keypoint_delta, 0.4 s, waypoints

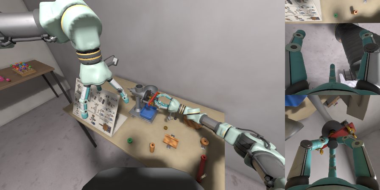R 102 498 535, -86 0 51, -22 -90 -38, 24, tips 0 -20 146, 18 10 145, -17 10 146. L -143 268 288, 0 100 0, 100 0 -1, 142, tips 0 82 147, 71 -41 147, -71 -41 147. Base. Camera 1468, 0 65 76, 100 0 0

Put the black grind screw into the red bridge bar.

R498499500483484471519513531t500521490i472485481m525485484 L499500500501500500501500499 B500500500
